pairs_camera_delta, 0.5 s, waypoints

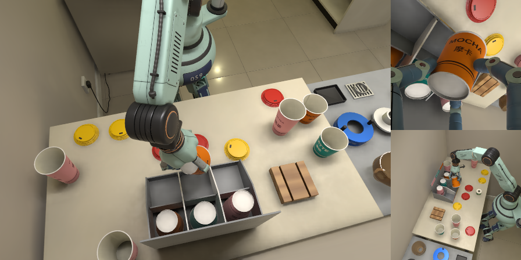R -14 79 660, 24 37 90, 88 -47 -4, 58, tips 0 -38 146, 30 18 146, -34 19 146. Base. Camera 823, 0 -48 -88

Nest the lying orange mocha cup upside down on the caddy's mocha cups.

position x=-65 y=+108 z=-75 rotation rx=-25.4 ry=-18.3 rz=-6.7 grip=-15 thumb thumb_x=+0 thumb_y=+5 thumb_z=-1 index index_x=-2 index_y=-2 index_z=+0 middle middle_x=+5 middle_y=-4 middle_z=-1 | base forward=+0 left=+0 turn_left=+0.0
